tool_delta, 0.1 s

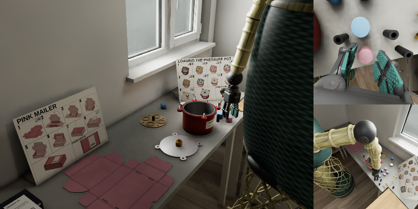R 431 762 1436, -1 100 0, 93 1 38, 48. Base. Camera 810, 0 44 90, 100 0 0

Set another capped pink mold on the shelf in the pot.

R499500508500500500500 B500500500
